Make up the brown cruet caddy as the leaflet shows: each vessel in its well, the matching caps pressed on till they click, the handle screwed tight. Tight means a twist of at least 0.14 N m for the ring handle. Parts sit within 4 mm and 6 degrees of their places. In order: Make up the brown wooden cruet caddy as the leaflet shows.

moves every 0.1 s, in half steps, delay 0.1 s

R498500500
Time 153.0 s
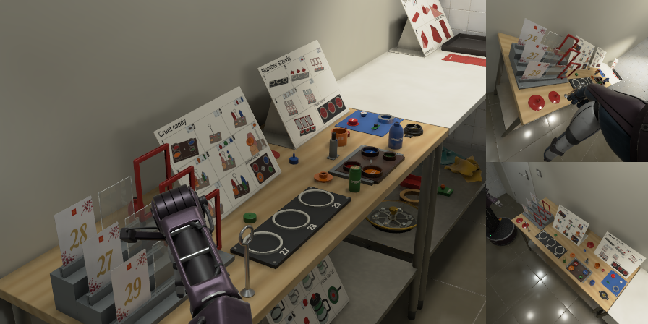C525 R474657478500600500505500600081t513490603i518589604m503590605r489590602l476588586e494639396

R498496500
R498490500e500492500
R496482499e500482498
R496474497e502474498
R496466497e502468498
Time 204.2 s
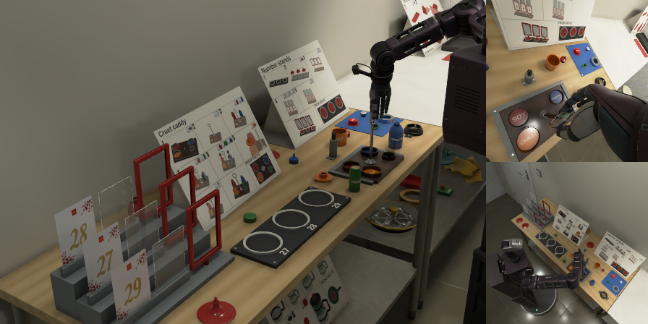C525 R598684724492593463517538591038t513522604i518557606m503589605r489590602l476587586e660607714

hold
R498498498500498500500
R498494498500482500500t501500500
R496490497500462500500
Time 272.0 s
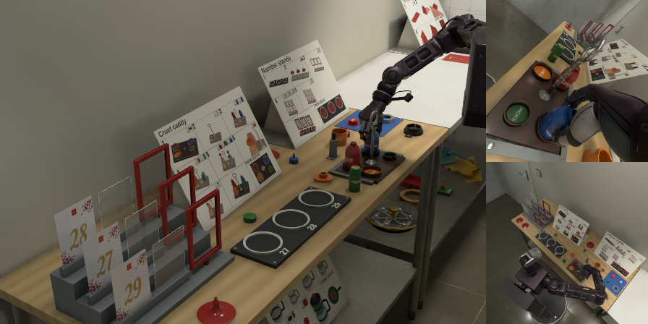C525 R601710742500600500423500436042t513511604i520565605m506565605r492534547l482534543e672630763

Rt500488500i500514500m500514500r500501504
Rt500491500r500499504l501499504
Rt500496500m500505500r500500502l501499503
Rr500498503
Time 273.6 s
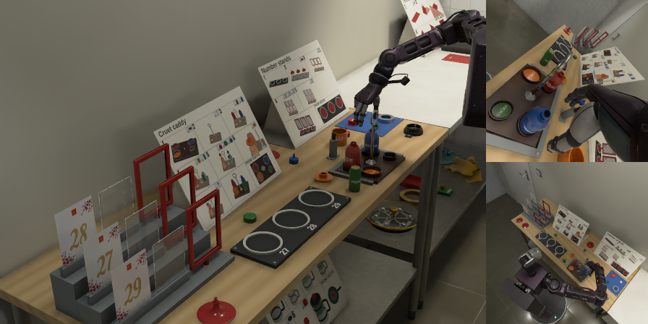C525 R596697748494600505427499432069t513499605i520580605m506580605r491534555l482533550e675626763

R436540574517480519500e440528495
R441536569517480517500
R451532560515484517500
R463526546514488513500
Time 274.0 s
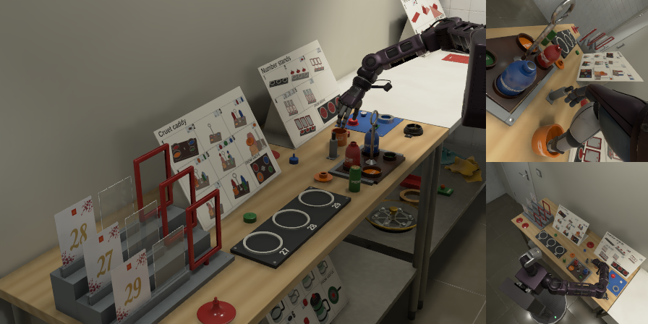C525 R583704764481597514438499422069t513499605i520580605m506580605r491534555l482533550e662631762

R476518530509492508500
R485508516505494505500
R493504505
R498500500
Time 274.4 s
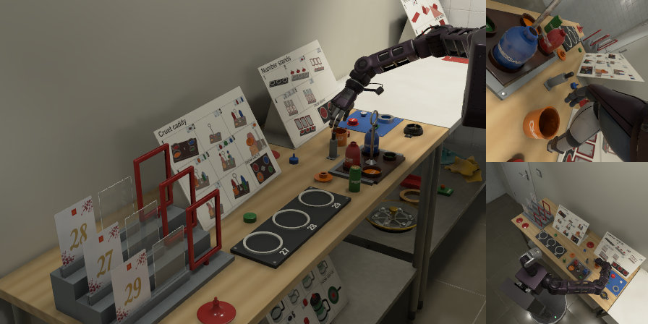C525 R578708770475595517442499418069t513499605i520580605m506580605r491534555l482533550e655637760

hold
hold
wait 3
R506506499502500500500
R510516500
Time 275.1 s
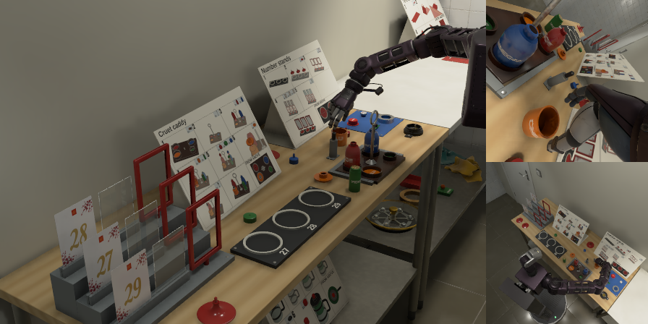C525 R578708770475595518442500418069t513499605i520580605m506580605r491534555l482533550e655637760

R508532499
R504538499
R503536496
R501524496
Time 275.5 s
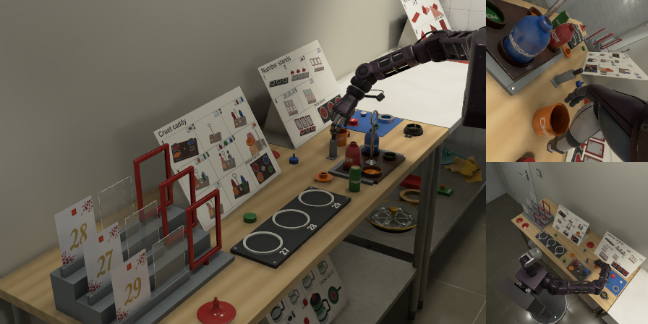C525 R579715770475595518442500418069t513499605i520580605m506580605r491534555l482533550e655640759

R500512498
hold
R500500498
hold
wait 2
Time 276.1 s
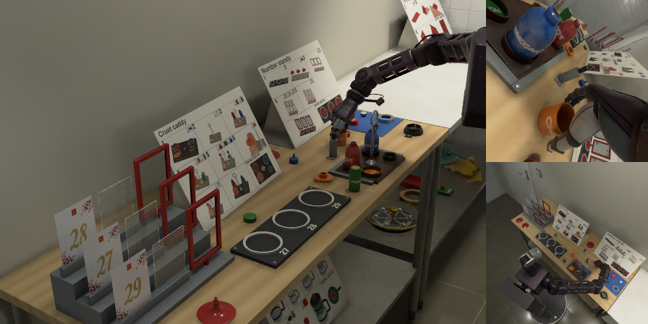C525 R579717770475595518442500418069t513499605i520580605m506580605r491534555l482533550e654643759

Rt500512500i500487500m500488500
hold
Rt500511500i500488500m500488500
Rt500499500i499500500m500498500
Rt500506500i499498500m500499499l501500499
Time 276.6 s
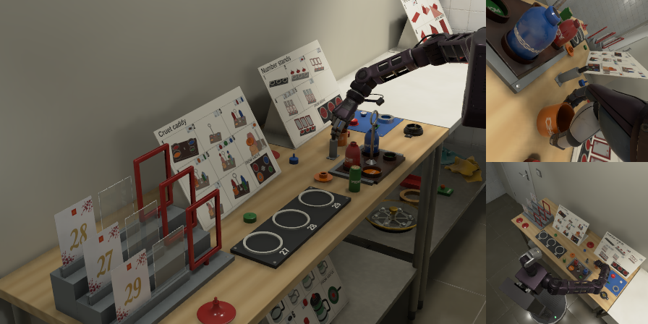C525 R579717770475595518442500418051t513506605i521569605m506570606r491534555l482533550e654643759

Rt501513500i499495500m500497499r500500497l501500498
Rt501517499i499493500m500495499
Rt501515499m500494499l501500498
R501492496t501515498i499491499m499492499r500500498l501500498
R501482496r500500498
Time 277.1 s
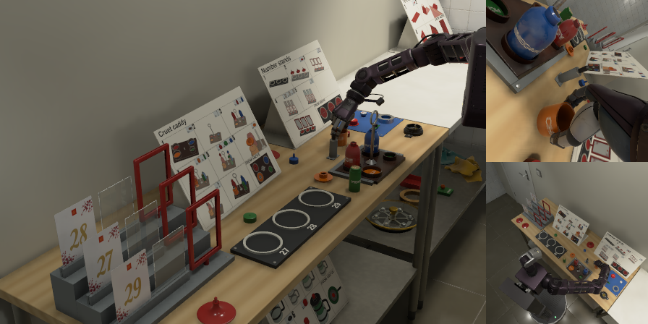C525 R579717770475595518442500418050t513508605i520570606m506570605r491534553l482533548e654643759

R500464498r500500498l500500498e509472508
R502442498
R501420496t500516499m500494499r500500498l500500498
R503404496
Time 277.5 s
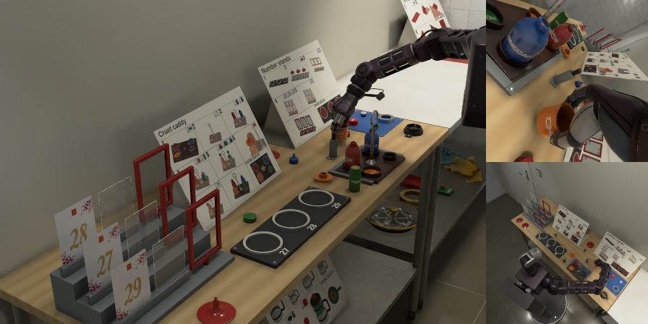C525 R579711770475595518442500418050t513507604i520569605m505569605r492533551l482533546e656638760

R499392494
R495392485r500501498l500501499e521446508
R486404465
R474420440
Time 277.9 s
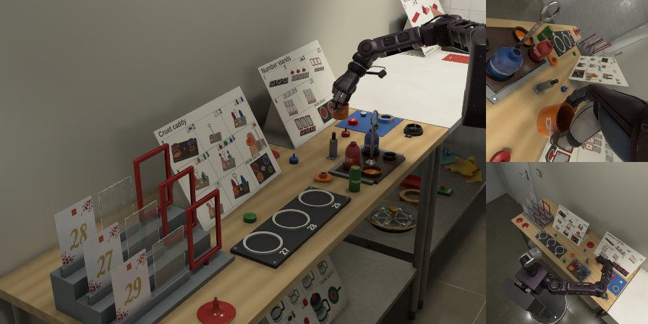C525 R579690769475595518442500418050t512507605i520569605m505569605r492533549l482533544e661628762

R464444418
R456466405
R458480397
R467484392
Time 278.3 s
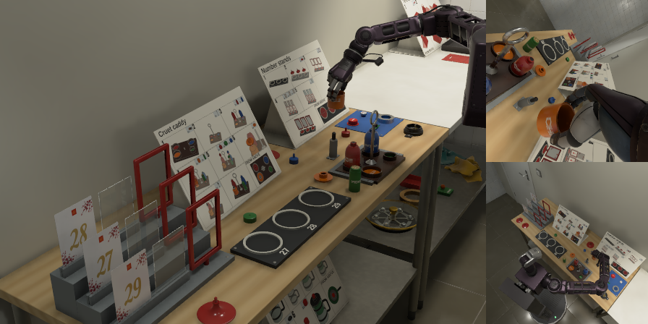C525 R572678755475595519442501418050t512507605i520569605m505570605r492534548l482534544e659621762

R485480392e475470493
R507476392e489466496
R531474398e506466499
R555474408
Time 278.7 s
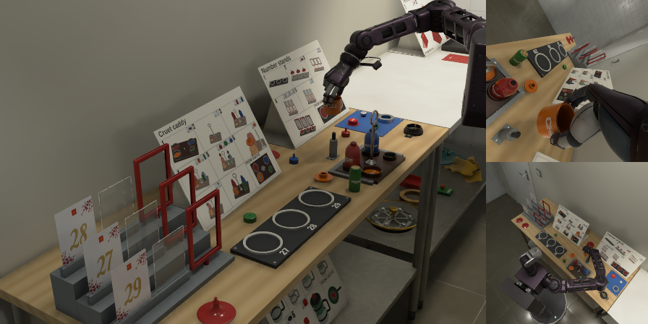C525 R568674733475595519442501418050t512507605i520569605m505570605r492534548l482534544e653616761

R571476419
R584480426
R585500434
R580526439
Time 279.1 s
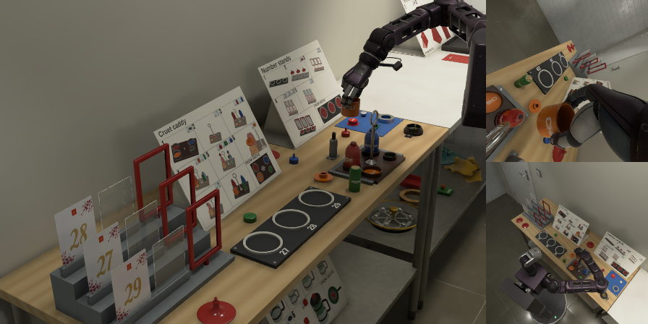C525 R581670716474595519442500418050t512507605i520569605m505570605r492534548l482534544e659613762

R566558449
R545584465e502544502
R524602482e487548502
R510608492t499516499m501494499r500501499l500501499
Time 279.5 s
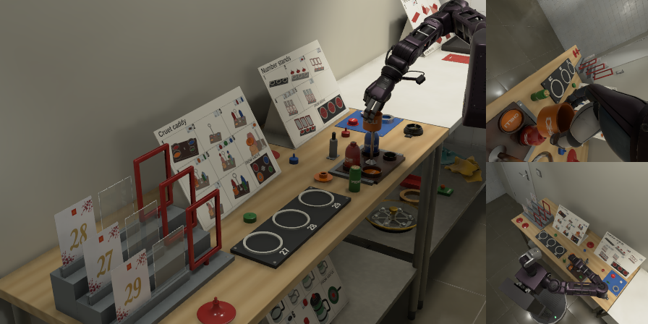C525 R595680707475595518442500419050t512507605i520569605m505570605r492534548l482534544e663619763

R503602496
R501590496
R500568498
R500544498t502516499r500501500
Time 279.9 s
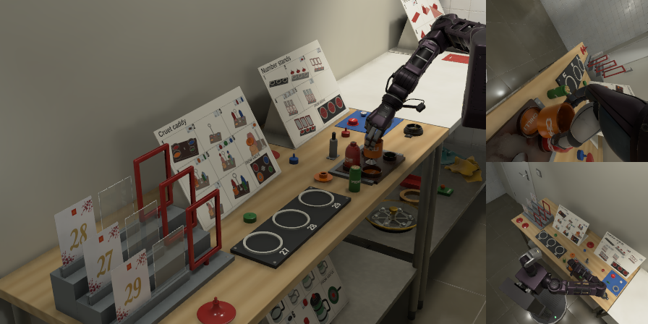C525 R596701706475595518442500418050t511507605i520569605m506570605r492535547l482535543e659630762

R500524498
R500510498
hold
R500500498
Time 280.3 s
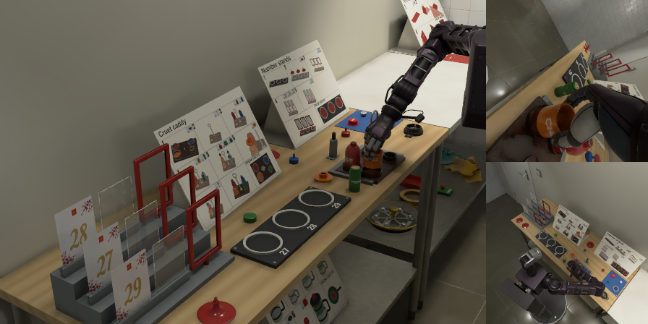C525 R596708706475595518442500418050t511507605i520569605m506570605r492536547l482535543e659635761

hold
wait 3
R499504496
R499510496
R499516496
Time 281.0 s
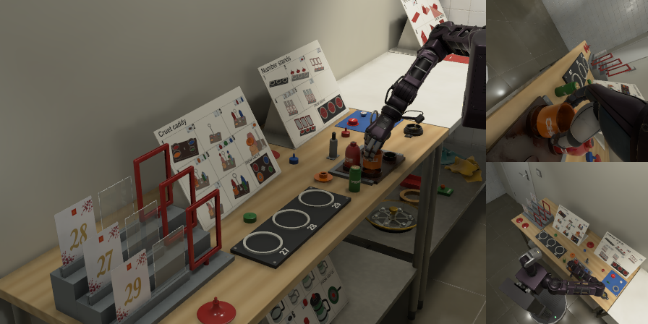C525 R596708706475595518442500418050t512507605i520569605m506570605r492536547l482535543e658635761

R499518496t502516499m499493499
R501518496
R500518498
R500516498
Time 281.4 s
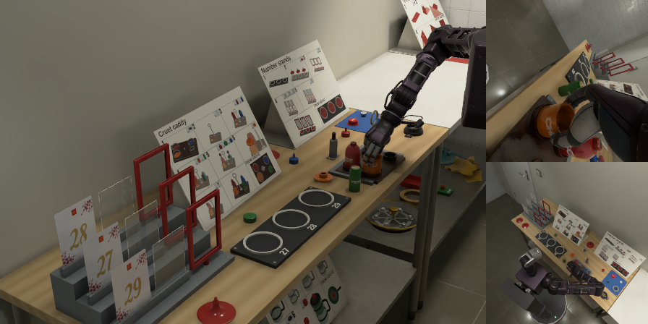C525 R596712705475595518442500418050t512507605i520569605m505570605r492536547l482535543e658638761

R500512498
hold
hold
hold
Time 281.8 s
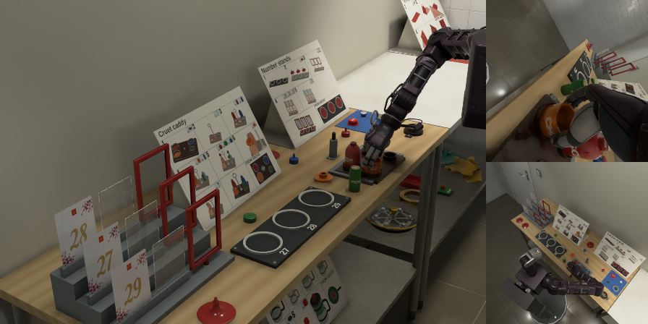C525 R596714705475595518442500418050t512507605i520569605m505570605r492536547l482535543e658639760

R500500498t501508500i500496500m500497500
Rt499500500i500499500m500499500
Rt500498500i500502500m500502500
Rt500496500i500504500m500504500
Rt500495500i500508500m500508500r500500501l500500501
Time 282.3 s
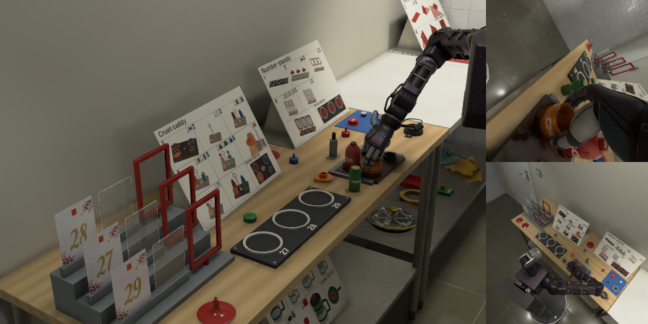C525 R596714705475595518442500418054t512505605i520571605m505571606r492536547l482535543e658639760

Rt500495500i500506500m500506500r500497503l501498503
Rt500498500r500498505l500499503
Rr500499503l501498503
Rr500500502l500499504
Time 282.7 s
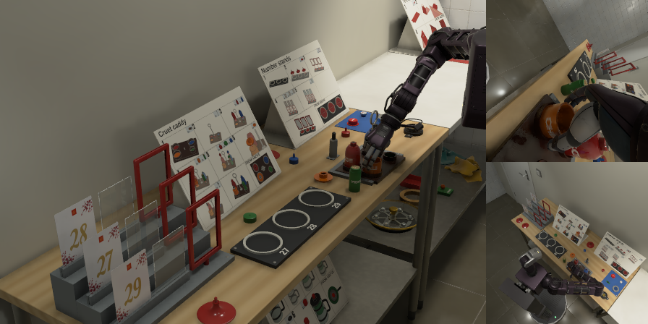C525 R596714705475595518442500418065t512500605i520578605m505578606r492533551l482534545e658639760

R500498498r500500502
R500494498
R500484498r500500502l500500501
R500468498498500500500r500500502l501500501
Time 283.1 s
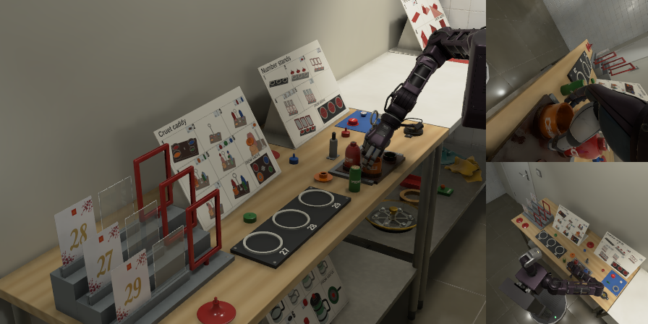C525 R596714705475595518442500418065t512500605i520578605m505578606r492534553l482533549e658639760

R498444498498500498500
R488436486497500493500r500500501e483454503
R471446460496500491500e448460495
R450466438494500491500
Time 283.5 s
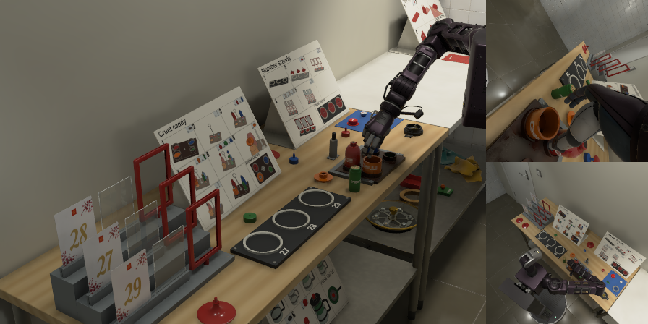C525 R595703704477596516442500418065t512500605i520578605m505578606r492533555l482533550e657632761

R438486426494500491500
R438498426494500491500
R449502436495500493500
R464500451497500495500
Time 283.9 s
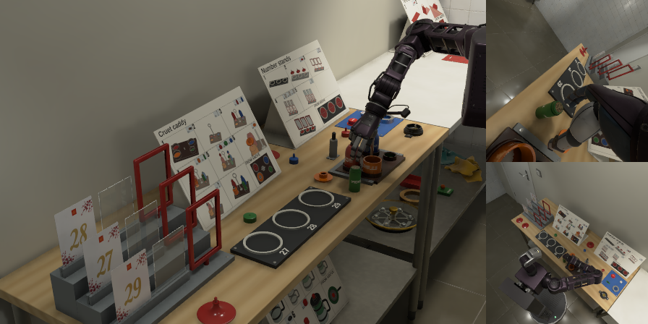C525 R583701690484598512442501418065t512500605i520578605m505578606r492533555l483533550e639631756

R477500467
R487500481498500500500
R494500491
hold
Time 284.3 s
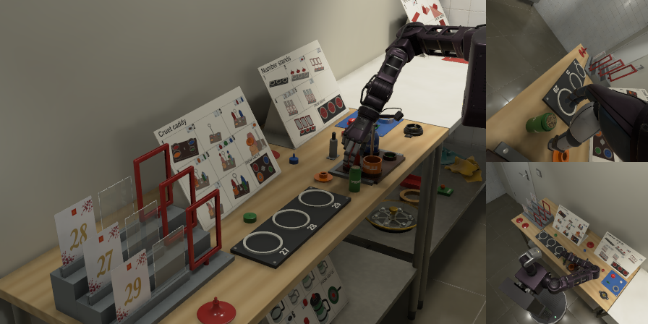C525 R579701684486598511442501418065t512500605i520578605m505578606r492533555l483533550e630632751

hold
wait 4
R504508499t500509500i500495500m500495500
R508520499
R508536499t500502500i500495500m500495500
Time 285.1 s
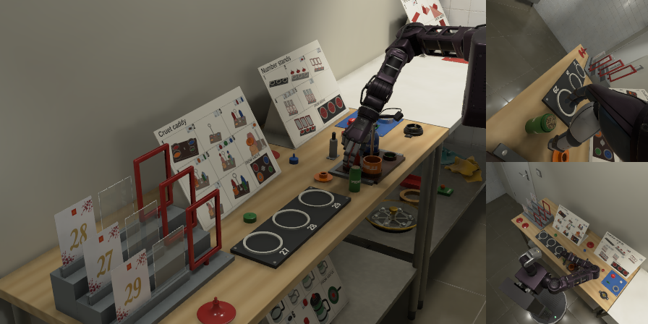C525 R579701684486598510442500418061t512502605i520576605m505577606r492533555l483533550e630633751

R506546499t500502500i500495500m500495500
R502544498t500500499i500499500m500499500
R501530496t501507499i500498500m500497499r500501499l500500499
R501516496t500499500r500500501l500500501
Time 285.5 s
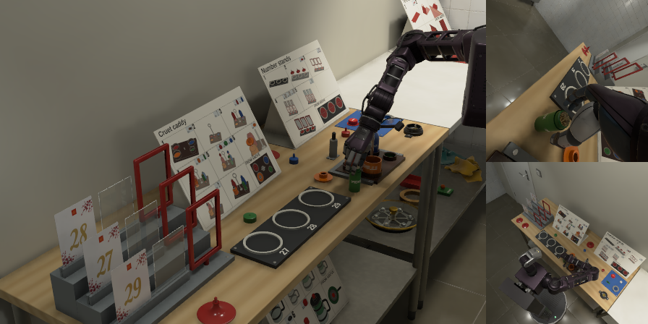C525 R580710684486598510442500418050t512508605i520570605m505571606r492533555l483533550e631639750

R500506498t500506500i500495500m500495499r499500500l500500499
Rt500499500i500499500m501500500r500500501l500500501
hold
Rm500502501
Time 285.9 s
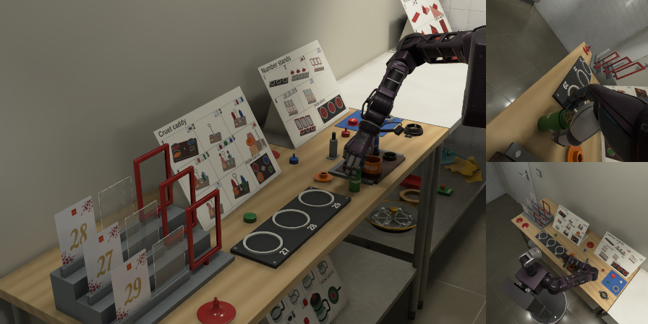C525 R580712684486598510442500418043t513512604i520567605m505567605r492534555l482533550e631641750

hold
hold
Rt500512500i500488500m500488500
hold
Rt500512500i500487500m500487500
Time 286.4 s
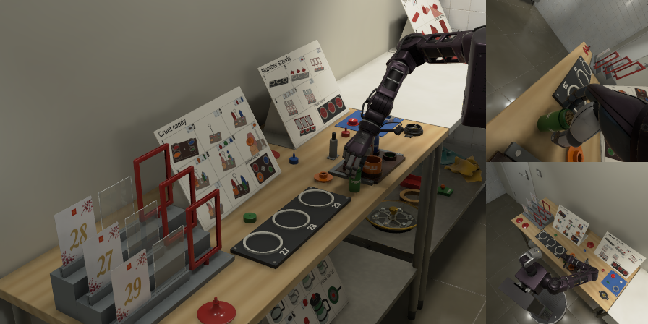C525 R580712684486598510442500418042t513512604i520566606m505566606r492534556l482533550e631641750

Rt500502500i500498500m500494500
Rt500505499i499498499m500498499r500500499l500500499
Rt501513497i499496498m500496497r500500497l500500498
Rt501517496i499494498m500494497l501500498
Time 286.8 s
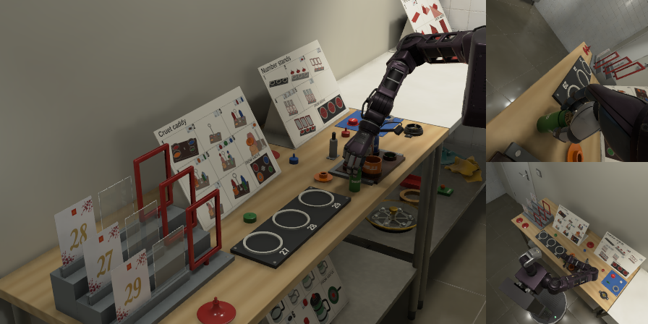C525 R580712684486598510442500418029t513517605i520558606m505559606r492534555l482533550e631640750

Rt501515496i499493498m500493497l501500498
R501494496t501516496i499491498m500491497r500500498l501500498
R501482496r500500498l500500498
R500464498r500500498l500500498
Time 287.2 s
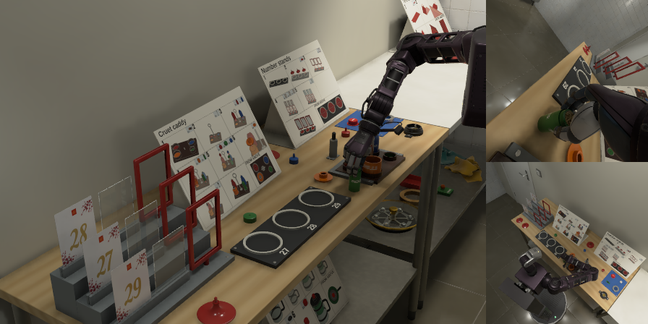C525 R580711684486598511442500418027t513518604i520558605m505559605r492534552l483533547e631640750

R500444498e496452509
R500424498500494500500r499500498l500500498e496432511
R500408498500488500500
R506400501500484500500
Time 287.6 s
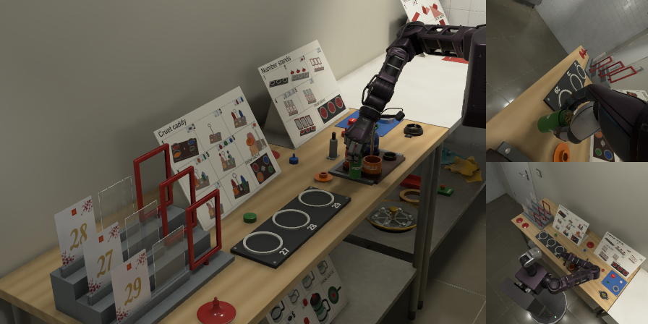C525 R580699684485598510444500417027t513518604i520558605m506559605r492534550l482533545e631632751

R513396506500482500500r500501498l500501499
R533420520500480498500
R560460541500478498500
R578500555500478500500
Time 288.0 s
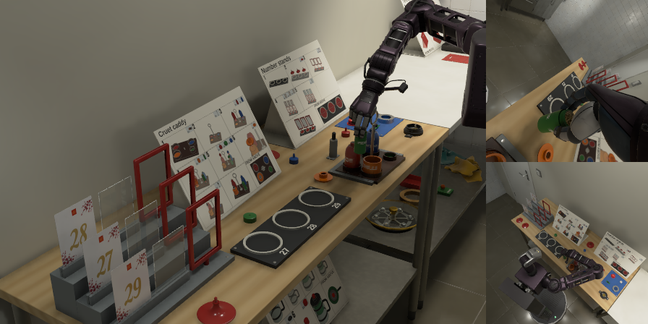C525 R584681687484598508456500410027t513518604i520558605m506559605r492534548l482534544e635614754

R583530560500480500500
R581544559500482498500r500501499l500501499e600538530
R579548559500484498500e606544523
R574548562500484498500e607544517
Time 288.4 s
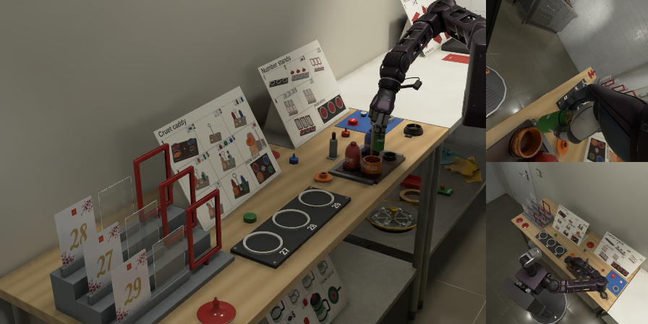C525 R600686700483598506468500405027t513518604i520558605m506559605r492535547l482534543e654617761

R569548569500482498500e604538507
R557546579500482500500e586526499
R541542587502482500500
R523536587502482500500
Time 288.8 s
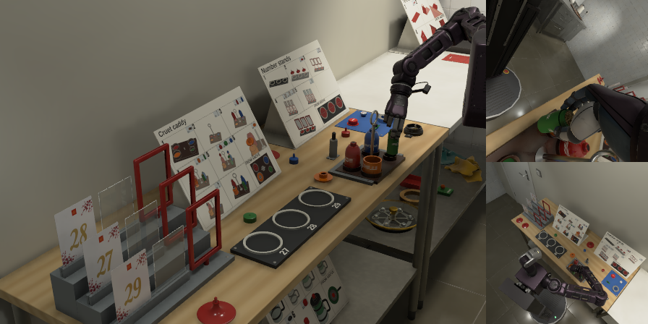C525 R614696715482598503479499402027t513518604i520558605m506559605r492535547l482535543e675624763

R510530581502484498500
R501522563500488498500
R497514540
R496506522502496500500
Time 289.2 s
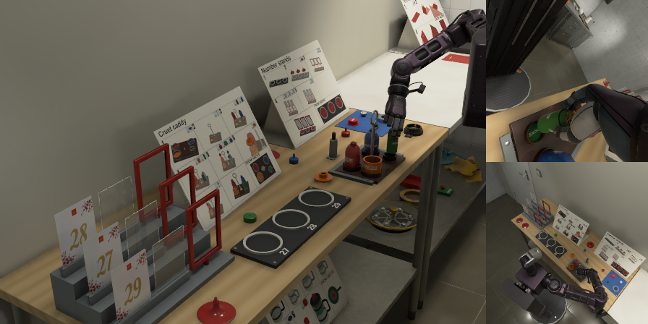C525 R616702730483599501489499401027t513518604i520558605m506559605r492535547l482535543e680626763

R496502509
hold
hold
hold
hold
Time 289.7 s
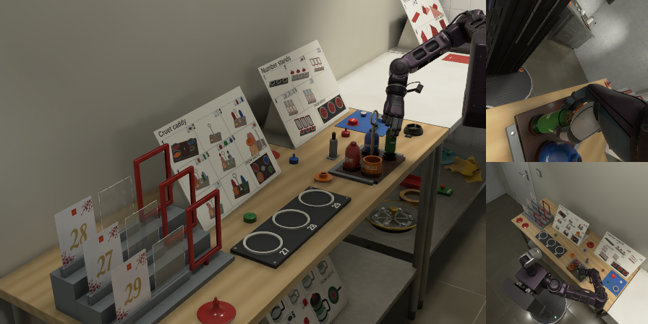C525 R615702732482598502490500400027t513518604i520558605m506559605r492535547l482535543e679626763

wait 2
R500504498
R502508498
R502514498
R500518498
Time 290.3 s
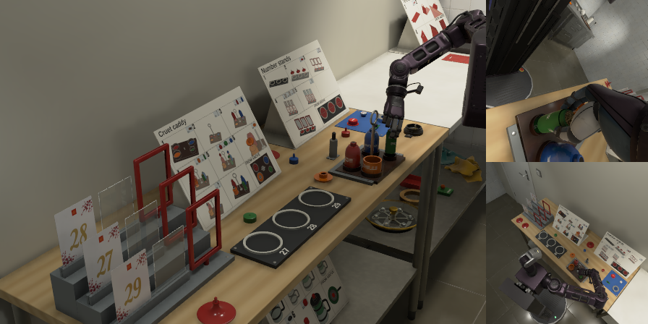C525 R616704732483598502490500400027t513518604i520558605m506559605r492535547l482535543e679626763

R500520498
R500520498
R500516498
R498510498
